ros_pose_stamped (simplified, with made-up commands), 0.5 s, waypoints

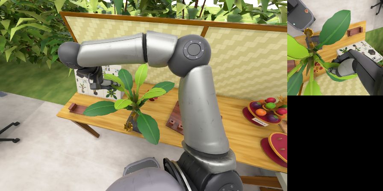R 451 9 423, 10 -79 -60, 31 60 -74, 2, tips 12 29 105, 18 44 106, 3 43 104, -11 40 103. Base. Camera 122 -21 744, 59 -18 -79, -29 -96 0
pose: {position: {x: 0.4506, y: 0.0086, z: 0.4232}, orientation: {x: 0.120, y: 0.886, z: -0.432, w: 0.116}}
gripper: {position: 0.0019}
thumb: {thumb_x: 0.0115, thumb_y: 0.0291, thumb_z: 0.1051}
index: {index_x: 0.0180, index_y: 0.0441, index_z: 0.1058}
middle: {middle_x: 0.0034, middle_y: 0.0432, middle_z: 0.1040}
ring: {ring_x: -0.0110, ring_y: 0.0403, ring_z: 0.1026}
base: {forward: 0.0000, left: 0.0000, turn_left: 0.000}

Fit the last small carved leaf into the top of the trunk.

pose: {position: {x: 0.4649, y: 0.0100, z: 0.4212}, orientation: {x: 0.116, y: 0.888, z: -0.440, w: 0.074}}
gripper: {position: 0.0000}
thumb: {thumb_x: 0.0132, thumb_y: 0.0488, thumb_z: 0.0976}
index: {index_x: 0.0170, index_y: 0.0343, index_z: 0.1019}
middle: {middle_x: 0.0036, middle_y: 0.0422, middle_z: 0.1031}
ring: {ring_x: -0.0106, ring_y: 0.0381, ring_z: 0.1011}
